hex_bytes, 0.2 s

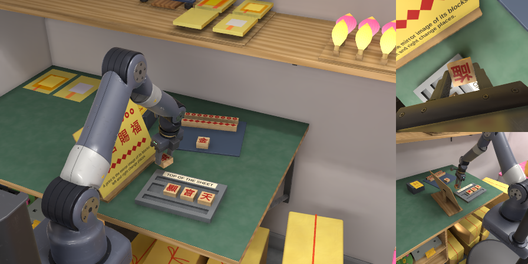R -119 1018 1389, -17 97 17, 69 -1 73, 45. Base. Camera 1109, 0 55 84, 100 0 0

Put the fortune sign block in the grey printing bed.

70D6057E18A17F858CACA800800800
